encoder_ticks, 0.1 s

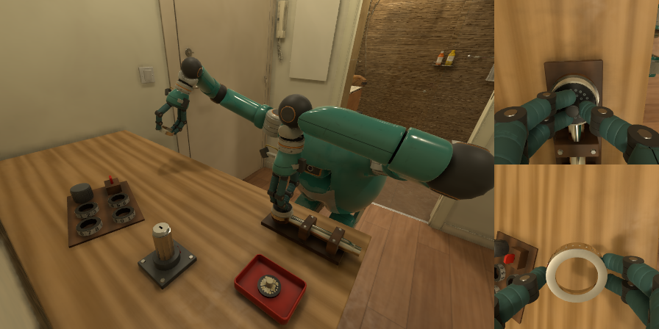R joints 122 104 -54 109 91 -98 -157, 525 -411 153, 45 -16 -88, -88 -23 -41, 52, tips 0 -36 145, 12 33 146, -12 33 146. L joints 138 64 -73 110 -67 99 -97, 453 105 75, 1 1 -100, -100 -8 -1, 3, tips 0 10 145, 12 -9 146, -12 -10 146. Torso joints 281. Base. Camera 851 390 430, -60 -65 -46, -74 67 2
3436,3232,1429,3283,3080,933,257,52,0,-36,145,12,33,146,-12,33,146,3620,2781,1221,3299,1288,3169,949,3,0,10,145,12,-9,146,-12,-10,146,281,0,0,2048

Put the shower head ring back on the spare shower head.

3436,3232,1429,3283,3080,933,257,37,0,-17,141,12,17,143,-12,17,143,3620,2780,1220,3300,1288,3168,949,8,0,14,145,12,-12,146,-12,-14,146,281,0,0,2048
